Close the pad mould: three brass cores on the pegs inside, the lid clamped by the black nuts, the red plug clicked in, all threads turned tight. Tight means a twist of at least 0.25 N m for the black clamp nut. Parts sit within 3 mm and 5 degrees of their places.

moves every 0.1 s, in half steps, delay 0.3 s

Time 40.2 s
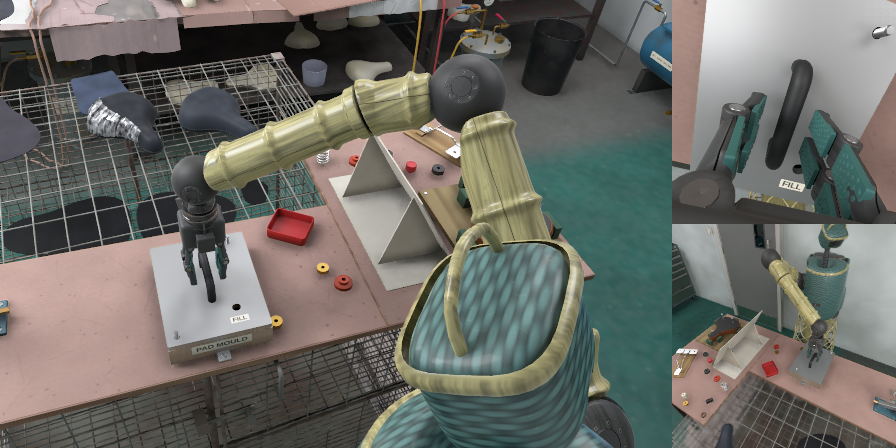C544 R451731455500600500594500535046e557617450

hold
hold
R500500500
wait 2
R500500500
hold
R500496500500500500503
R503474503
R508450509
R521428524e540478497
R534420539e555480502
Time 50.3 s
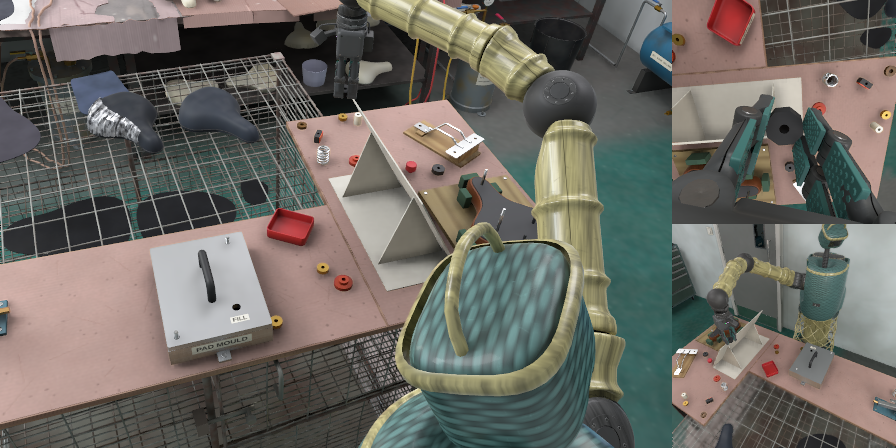C544 R514679548500600501494499600032e604629467

R451528416498462501500
R449526414498464501500
R449524414498464501500e493500501
R449526417498462501500e490504504
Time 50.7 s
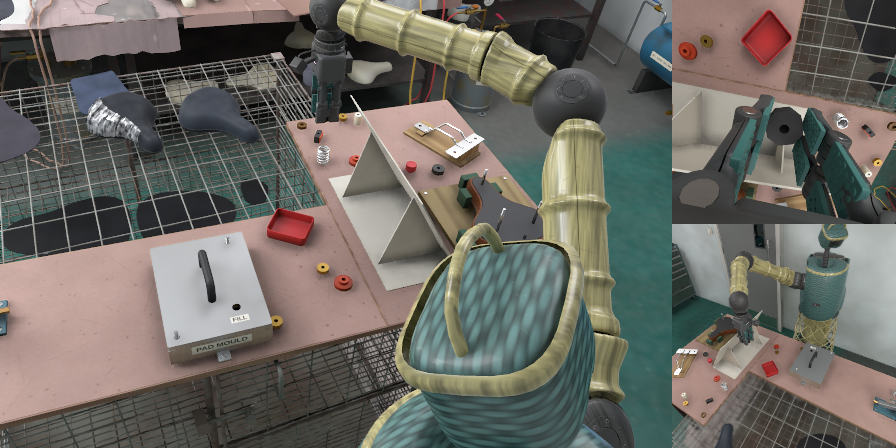C544 R504684532501600500470500595032e605628466

R451528416498462501500e486502502
R451526416500464500500e480502501
R451524416500464500500e476504503
R451524416497462500500e473504502
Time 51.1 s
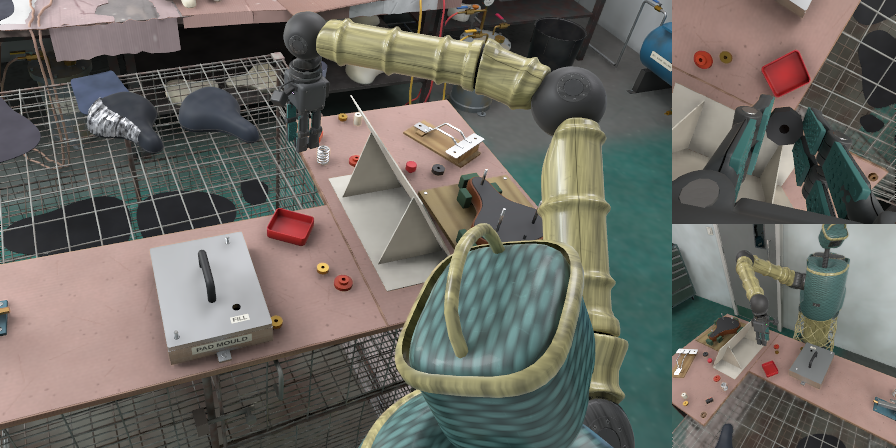C544 R493690513500600500444500583032e604627466

R451526416497462500500e470504502
R451526416498462501500e469502501
R452524414500464500500e467502499
R452522414500464500500e462504499
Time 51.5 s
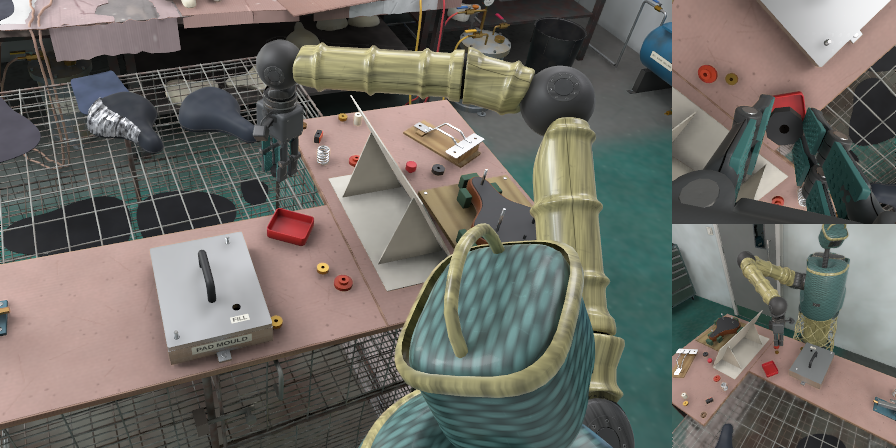C544 R481696493500600500421500561032e597628466

R452524414498462501500e457506500
R452524414498462501500e455506500
R452524414500462500500e453506498
R454522413500462500500e449508496
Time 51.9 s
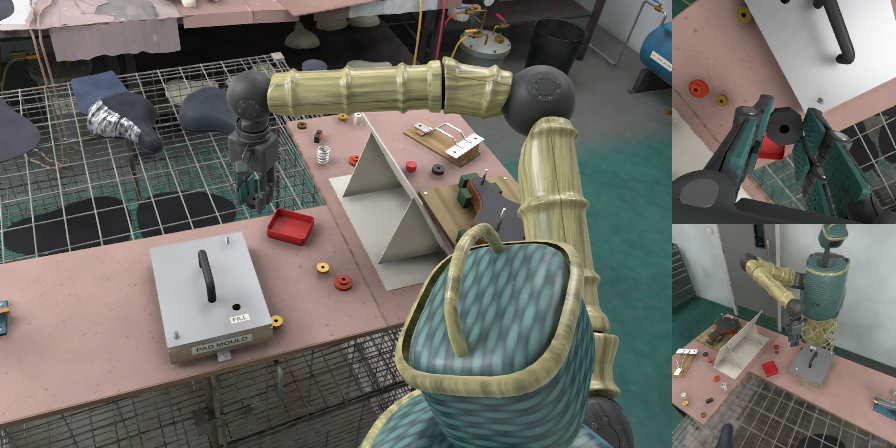C544 R471702474500600500407500536032e588628466

R455522415498464501500e448510495
R455524415498464501500e447510493
R453526416500464500500e442510492
R453528416500462500500e438512490
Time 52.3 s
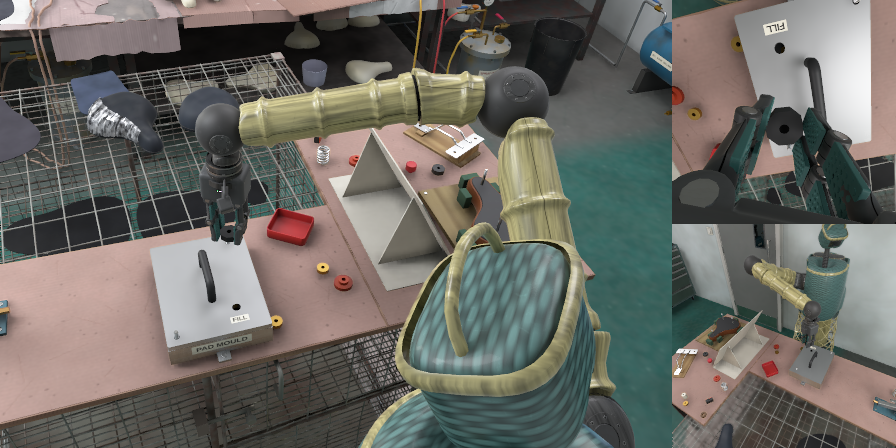C544 R461706458500600501401500511032e580629465

R455532417498462501500e438516490
R459536422498464501500e440520492
R462540429500468500500e442524492
R470542444500472500500
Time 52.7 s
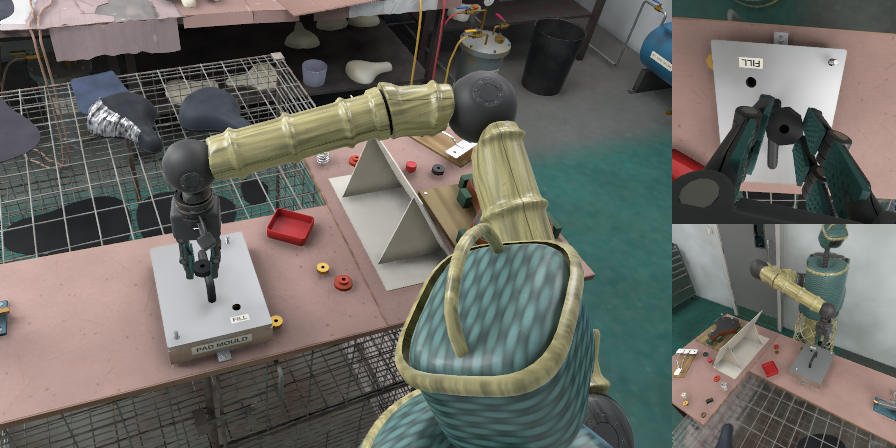C544 R451712439500600501401500483032e567631463

R479538460498478501500
R490532479498486501500
R498524491500494500500
R499512496500498500500
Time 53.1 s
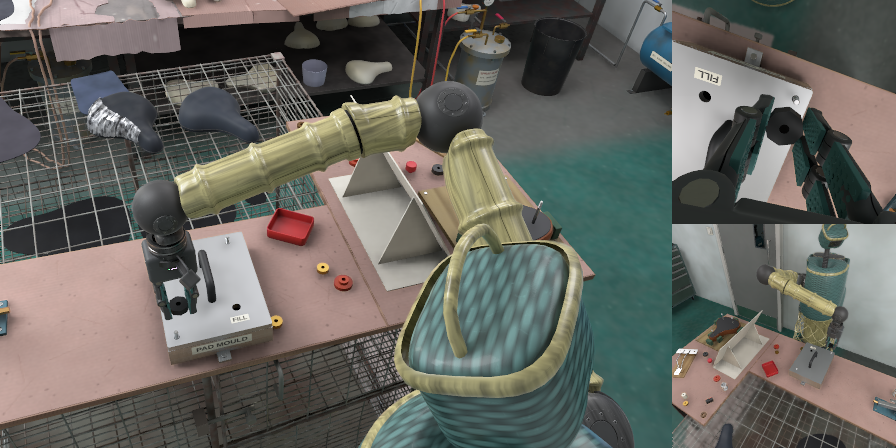C544 R443721424500600501409501459032e554636461

hold
hold
hold
hold
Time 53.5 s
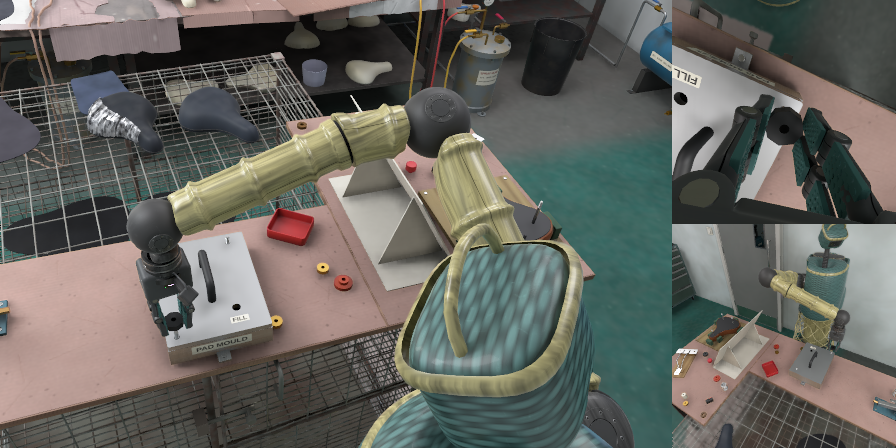C544 R442726421500600500412500453032e551638461

R500500500
R501500502
hold
R500500500
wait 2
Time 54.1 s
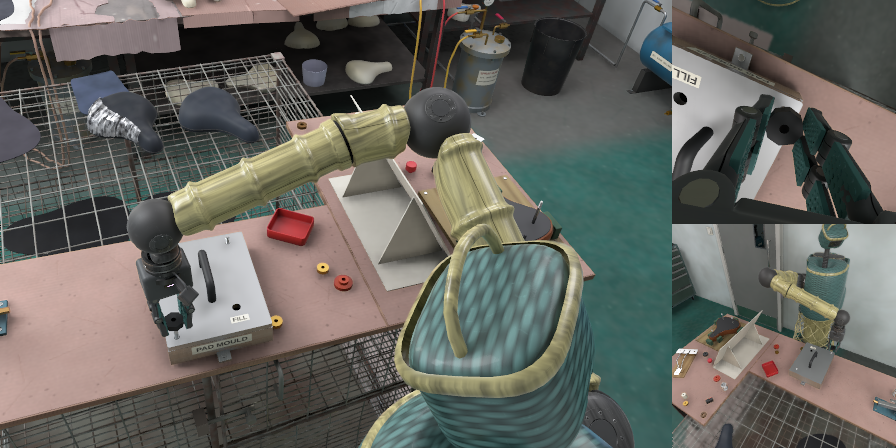C544 R442726421500600500412500453032e551639461

R498516501
R497532503e494518508
R498532501e494520508
R500524500
R502520499
R500524500
